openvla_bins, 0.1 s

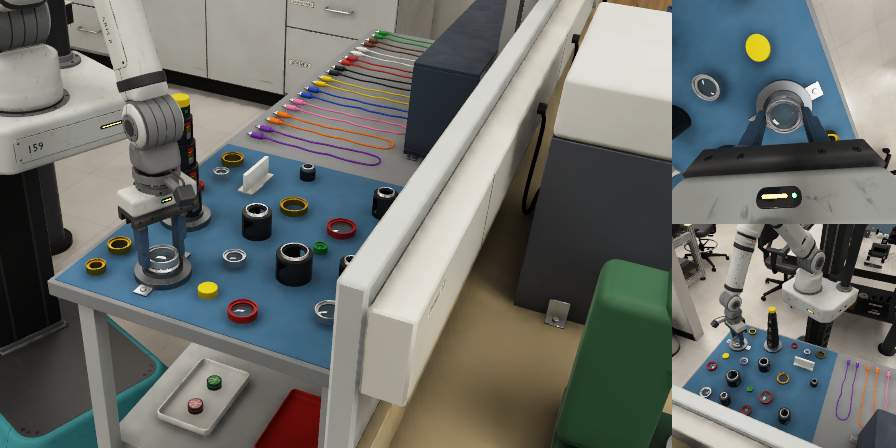R -273 45 1218, -6 85 52, -73 31 -61, 51. Base. Camera 732, 6 -85 -52

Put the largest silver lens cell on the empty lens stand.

128 128 128 128 128 128 94 128 128 128
